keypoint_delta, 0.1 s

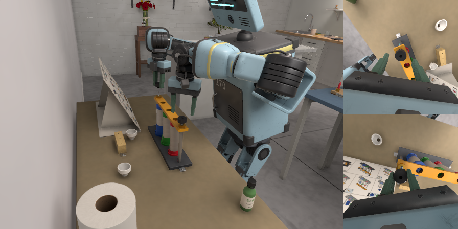R -47 374 1067, 0 100 1, 73 0 -69, 32. L 57 371 780, 0 100 0, -96 0 29, 62. Base. Camera 1513, 2 45 89, 100 -4 0

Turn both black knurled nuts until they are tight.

R500506497507501494494500507 L500500500 B500500500
